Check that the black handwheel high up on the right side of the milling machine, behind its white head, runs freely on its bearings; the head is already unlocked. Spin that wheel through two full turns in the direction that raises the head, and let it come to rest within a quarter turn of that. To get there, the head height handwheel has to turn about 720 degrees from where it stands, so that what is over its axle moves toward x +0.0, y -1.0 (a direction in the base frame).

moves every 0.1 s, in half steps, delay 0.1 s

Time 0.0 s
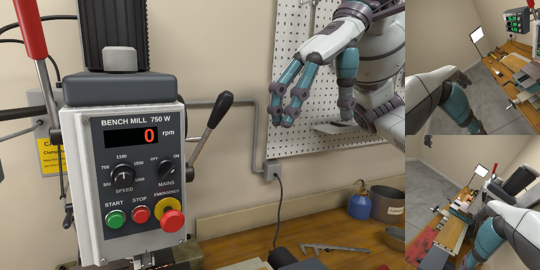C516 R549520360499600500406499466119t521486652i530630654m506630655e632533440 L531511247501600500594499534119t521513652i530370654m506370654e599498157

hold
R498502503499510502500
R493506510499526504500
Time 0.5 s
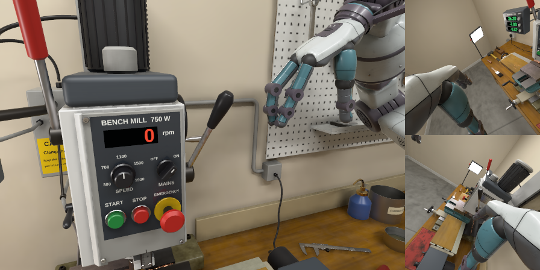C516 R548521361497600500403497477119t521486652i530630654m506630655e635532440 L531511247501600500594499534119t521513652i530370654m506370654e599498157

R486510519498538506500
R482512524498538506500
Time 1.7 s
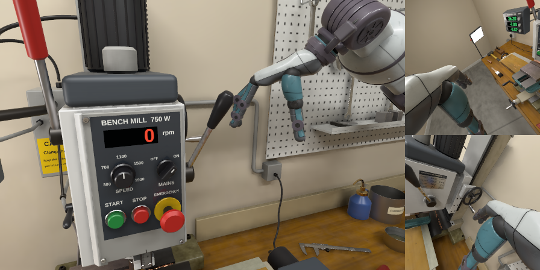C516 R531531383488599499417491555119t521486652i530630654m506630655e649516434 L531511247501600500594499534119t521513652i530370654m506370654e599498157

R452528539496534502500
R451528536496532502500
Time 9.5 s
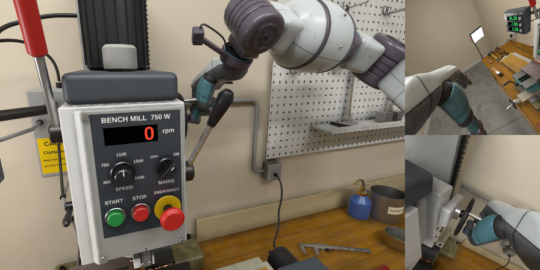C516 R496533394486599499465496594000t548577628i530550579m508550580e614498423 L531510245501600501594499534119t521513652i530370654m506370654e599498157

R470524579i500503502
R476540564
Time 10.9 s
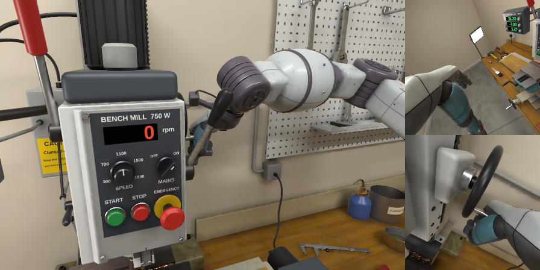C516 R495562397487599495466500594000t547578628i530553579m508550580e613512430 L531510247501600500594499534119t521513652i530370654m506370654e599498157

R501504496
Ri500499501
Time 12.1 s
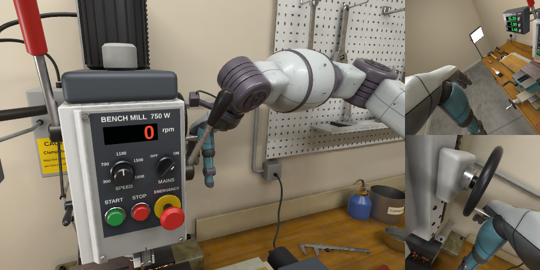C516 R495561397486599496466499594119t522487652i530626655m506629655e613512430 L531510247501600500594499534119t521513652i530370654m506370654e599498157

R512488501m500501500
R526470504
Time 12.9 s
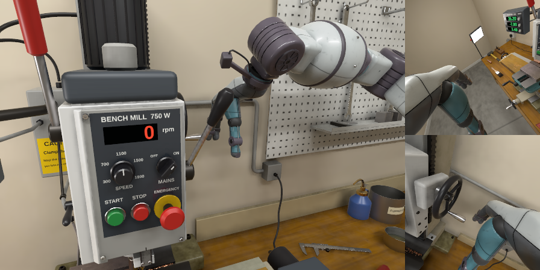C516 R511542398487599497465499594119t521487652i530626655m506630655e627506429 L531510247501600500594499534119t521513652i530370654m506370654e599498157

R518480498
R504492501
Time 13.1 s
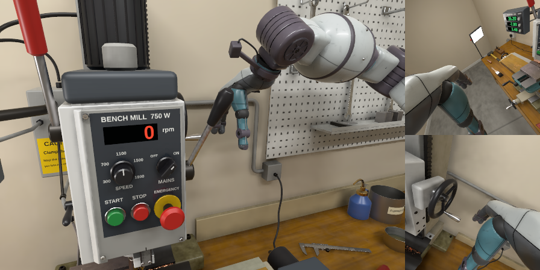C516 R514539398487599497465499594119t521487652i530626655m506630655e631504429 L531510247501600500594499534119t521513652i530370654m506370654e599498157

hold
hold
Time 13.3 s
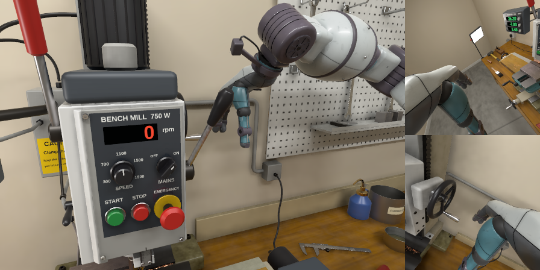C516 R514538398487599497465499594119t521487652i530626655m506630655e631504429 L531511247501600500594499534119t521513652i530370654m506370654e599498157

hold
hold
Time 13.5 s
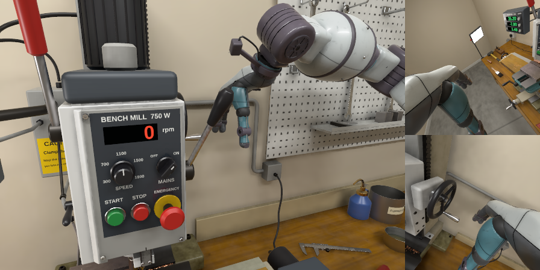C516 R514538398487599496465499594119t521487652i530626655m506630655e631504429 L531511247501600500594499534119t521513652i530370654m506370654e599498157

hold
hold
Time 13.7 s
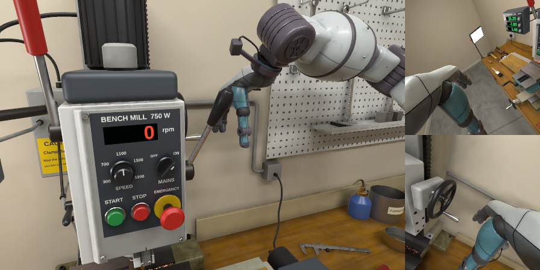C516 R514538398487599496465499594119t521487652i530626655m506630655e631504429 L531511247501600500594499534119t521513652i530370654m506370654e599498157

hold
hold
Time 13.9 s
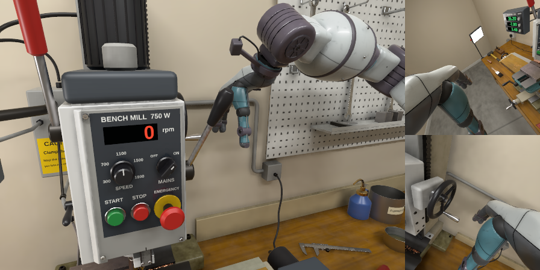C516 R514538398487599496465499594119t521487652i530626655m506630655e631504429 L531511247501600500594499534119t521513652i530370654m506370654e599498157

hold
hold
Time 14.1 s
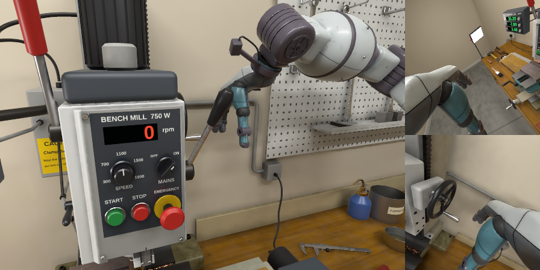C516 R514538398487599496465499594119t521487652i530626655m506630655e631504429 L531511247501600500594499534119t521513652i530370654m506370654e599498157

hold
hold
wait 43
done
